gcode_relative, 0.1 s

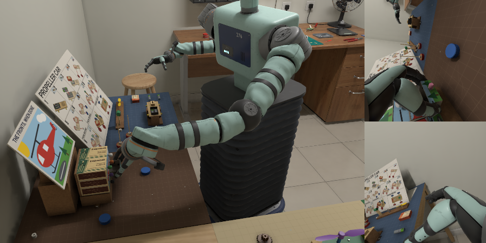R 244 -422 91, 55 78 -30, 80 -59 -5, 81, tips 13 -10 103, 18 89 104, 3 90 105. L 662 159 52, 52 -21 -83, 36 93 0, 47, tips 13 -8 105, 18 -68 105, 3 -68 105. Base. Camera 843 856 637, -43 -74 -52, -86 51 -1

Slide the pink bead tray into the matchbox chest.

T2 G91 G1 X0.0 Y0.0 Z0.0 A0.0 B0.0 C0.0 S46.2
T2 M100 (thumb) 0.0 5.1 0.0
T2 M100 (index) -0.2 -4.1 0.0
T2 M100 (middle) 0.2 -3.0 0.0
